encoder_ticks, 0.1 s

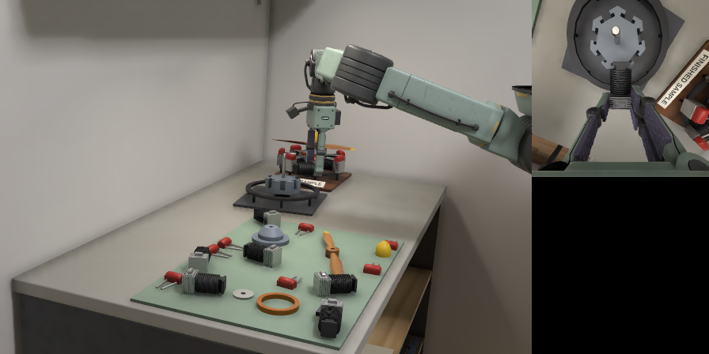R joints -25 108 92 92 72 87 -99, 724 -208 98, 0 0 -100, 54 -84 0, 31. Torso joints 618. Base. Camera 260 1296 442, 36 -90 -24, -92 -38 5
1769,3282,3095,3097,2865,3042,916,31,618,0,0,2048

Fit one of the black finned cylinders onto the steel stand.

1767,3281,3096,3103,2866,3039,913,20,618,0,0,2048
